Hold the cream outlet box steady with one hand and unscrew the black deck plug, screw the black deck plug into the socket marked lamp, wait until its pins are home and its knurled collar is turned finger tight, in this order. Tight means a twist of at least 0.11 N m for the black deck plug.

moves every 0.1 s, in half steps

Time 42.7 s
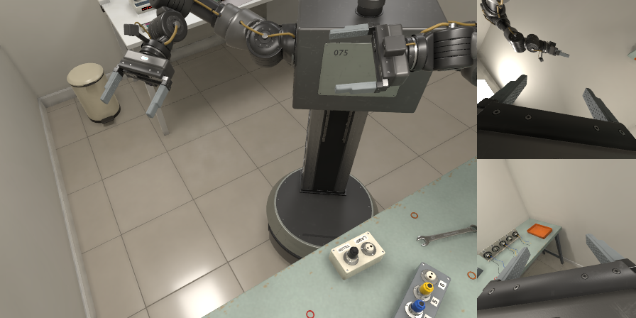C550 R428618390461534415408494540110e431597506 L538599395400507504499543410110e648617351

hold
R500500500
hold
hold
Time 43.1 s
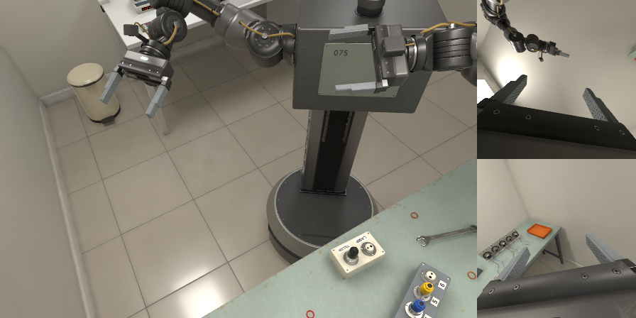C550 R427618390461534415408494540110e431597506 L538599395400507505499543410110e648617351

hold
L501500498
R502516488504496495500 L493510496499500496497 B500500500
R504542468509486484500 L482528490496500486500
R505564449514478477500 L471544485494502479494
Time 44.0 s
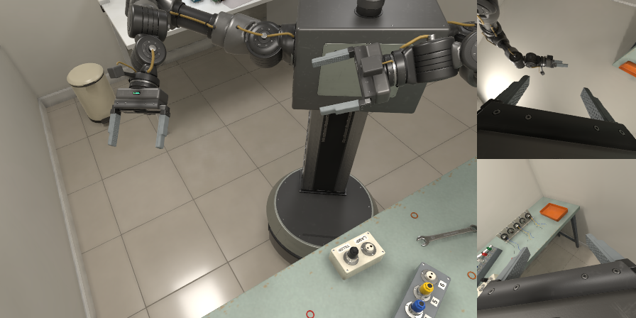C550 R431636376490551415402511518110e421609494 L530612390404527505505538408101e641617350

R536564444511470478500 L481554481495502477500
R538566445510470480500 L479554481495502477497
R542564446508468482500 L481556479495502477500
R550562447506466481500 L486556479495502477497
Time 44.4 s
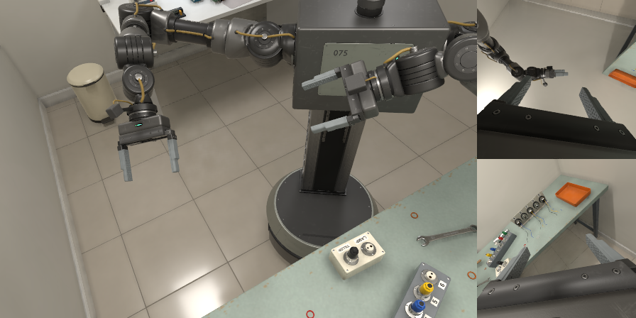C550 R439650364516557419403524498110e416618481 L526624387409542506509533406095e637616350

R554558448504466480500 L490554478495502477500
R558558449503466482500 L492556479495504477496
R562558450503466484500 L494558479495504477500
R563556453500466485500 L496558478495502477497
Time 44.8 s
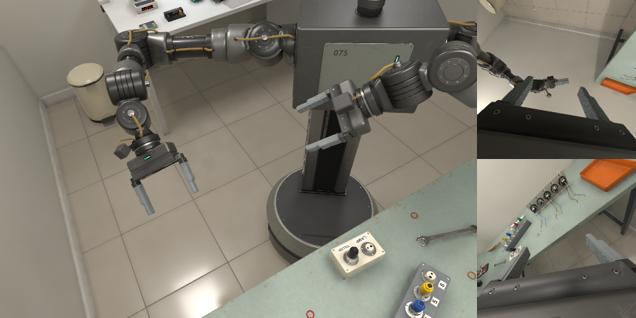C550 R450662353542555428410537476110e414631465 L524635382417556506512528405088e632616350

R569554454500466485500 L499558477495502475500
R572552458498466485500 L501556475495502475497
R574552458498464487500 L504556474495504475500
R575552461495464488500 L506556473495504477496
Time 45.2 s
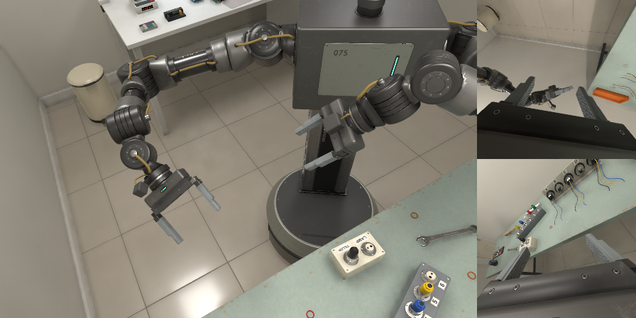C550 R465673345564549441423545454110e416645448 L524647377428569505514522404082e628615351

R578548464495464488500 L509556471496504478500
R582548467493466487500 L513554471497502476497
R583544469491466489500 L516552469495502475500e482486505
R584546474490464491500 L518552468495502475496e486478506
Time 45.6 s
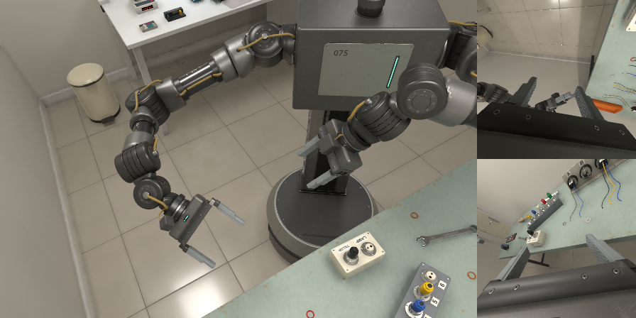C550 R481683337581541458442548435110e423656431 L526659371441580505515517403075e625615351

R582542478488464490500 L520552469497502476500e487476507
R581542481488466492500 L525548468497502476497e490478505
R583538484488466492500 L527546467497502476500e486480506
R581536488485466493500 L528542465496502478496e489474507
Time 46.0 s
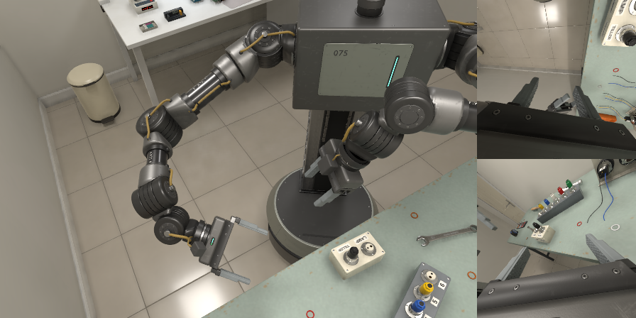C550 R498692333592532477464545419110e433660414 L531669364456589504516512402068e622610353

R578534491485468493500 L528540463496502478500e486468510
R575532494483468495500 L533536462496502478496e482470511
R573528496483466495500 L534534465498502479500
R570526497481466494500 L534530465498500479497
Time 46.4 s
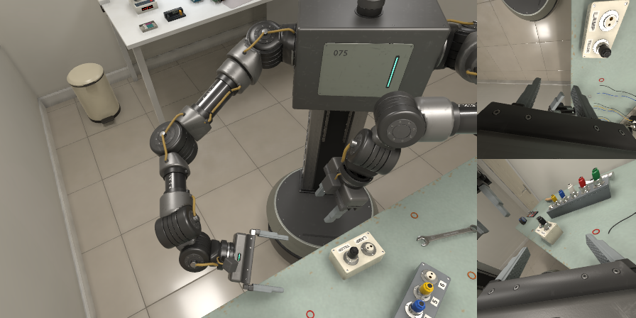C550 R514698332597526496487536408110e446660398 L537677356470595503516508402060e619605354

R567524500480468496500 L537528463498500479500e483488507
R564520503480468496500 L537522463498500480497e482482509
R558516503480468496500 L536518465497500482500e484480510
R555512505480470498500 L536516465497498482496e484482510
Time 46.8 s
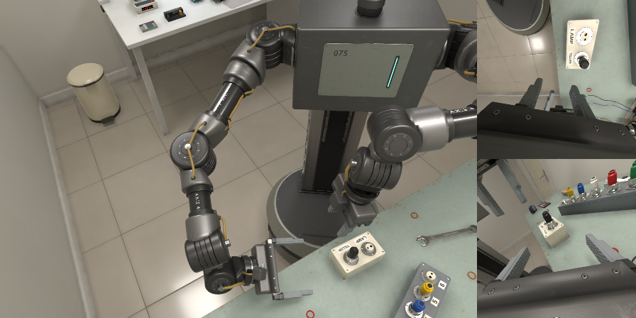C550 R526702332596523513507524403110e461655384 L544681350482598502517505402054e616603356

R553510504478470497500 L537514461497498482500e484482510
R549506505478468497500 L537510463499498483497e484482510
R544502506478468497500e565482468 L535508467498498485500e482482509
R538500506480472496500e546486479 L530504470498498487500e486484512
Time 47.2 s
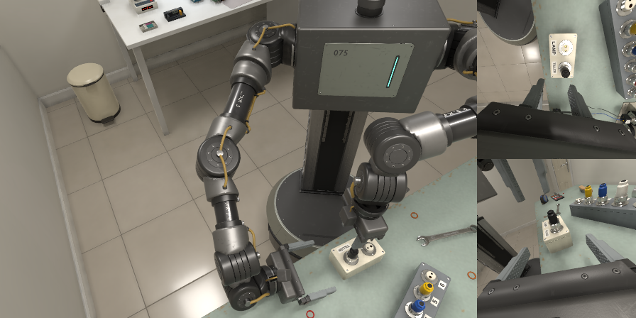C550 R537704333591525533532507405110e476651376 L552684341495600501519502402047e613599358

R525498506486480498500 L524502478499498491500
R513498504492490500500 L512500487500500494500
R506500502498496499500 L506500495499500497500
R502500501
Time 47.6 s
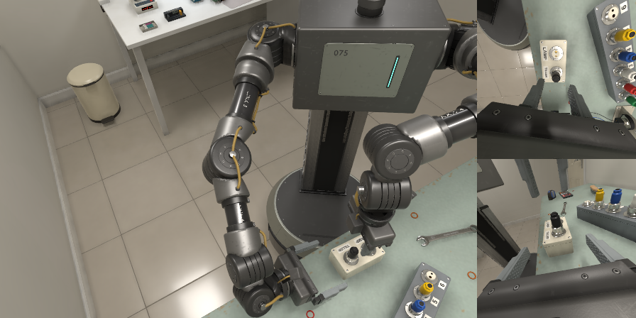C550 R541704334588526540541500409110e480650374 L555685338500600500519500402047e611598359

R500500500500500500500
hold
L499500502
hold
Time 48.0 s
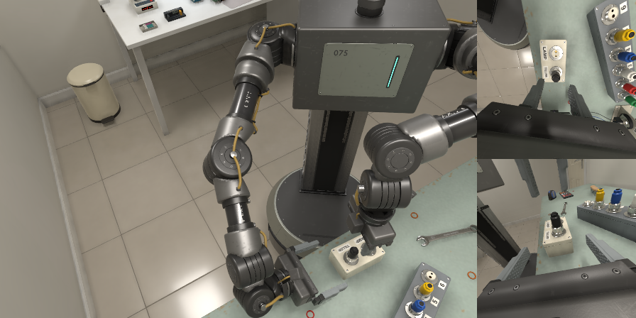C550 R541704334588526540541500409110e481650374 L555685338500600500520500402047e612598359

hold
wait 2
R518520508500500500492 L498510499500516500497
R535538515500500500488 L496520499500532500500
R542538519 L494526498500538500500
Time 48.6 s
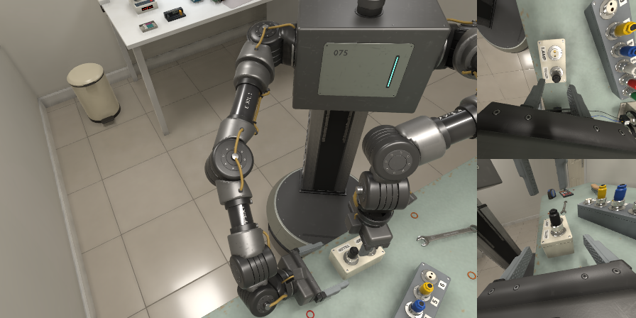C550 R544708335588526540541500409098e482652375 L555687338500600500509500400044e611598359

R535524515500500500497 L495522496500542500500
R529514515 L496514499500564500500
R524508512 L499504502500588500500
R518504510 L501500503500602500500
